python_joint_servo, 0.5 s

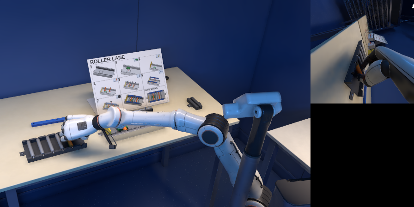R joints -57 32 75 40 19 -102, 498 732 28, 60 33 -73, -29 94 19, 2, tips 21 49 176, 25 82 177, 8 62 98, -14 57 88, -30 57 79. Torso joints 270. Base. Camera -768 633 1054, 81 -19 -55, -18 -98 7
arm.servo_j([-0.995, 0.550, 1.314, 0.695, 0.331, -1.787])
arm.gripper.move(0.002)
arm.move_thumb(0.021, 0.049, 0.176)
arm.move_index(0.025, 0.082, 0.177)
arm.move_middle(0.008, 0.062, 0.098)
arm.move_ring(-0.014, 0.057, 0.088)
arm.move_little(-0.030, 0.057, 0.079)
torso.move(0.270)
base.move(0.000, 0.000, 0.000)

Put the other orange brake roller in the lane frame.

arm.servo_j([-0.995, 0.542, 1.290, 0.621, 0.359, -1.723])
arm.gripper.move(0.000)
arm.move_thumb(0.022, 0.058, 0.173)
arm.move_index(0.024, 0.074, 0.175)
arm.move_middle(0.009, 0.062, 0.091)
arm.move_ring(-0.014, 0.059, 0.081)
arm.move_little(-0.030, 0.058, 0.074)
